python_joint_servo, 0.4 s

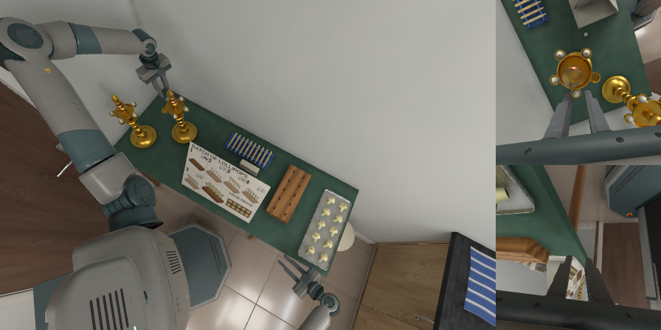R joints 29 30 -35 80 94 -89 91, 515 -120 84, -31 76 -57, -92 -38 0, 26. L joints 29 125 -67 101 121 -56 -90, 230 753 340, 2 -3 -100, -89 -46 0, 26. Torso joints 861. Base. Camera 284 30 1227, 19 29 -94, 93 -35 9
right.servo_j([0.504, 0.517, -0.613, 1.396, 1.646, -1.555, 1.591])
right.gripper.move(0.026)
left.servo_j([0.512, 2.177, -1.172, 1.761, 2.120, -0.975, -1.566])
left.gripper.move(0.026)
torso.move(0.861)
base.move(0.000, 0.000, 0.000)

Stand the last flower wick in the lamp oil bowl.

left.servo_j([0.581, 2.240, -1.296, 1.860, 2.217, -0.893, -1.472])
